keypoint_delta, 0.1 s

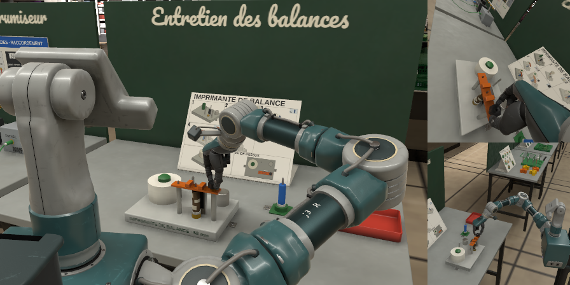R -2 425 908, -1 100 1, -41 -1 91, 15, tips 17 26 125, 15 67 126, 6 44 66, -9 40 59, -21 39 53. Base. Camera 572, 0 33 94, 100 0 0

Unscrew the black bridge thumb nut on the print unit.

R499500500491499492512499507t499499500i500502500m500500500r500500500l500500500 B500500500
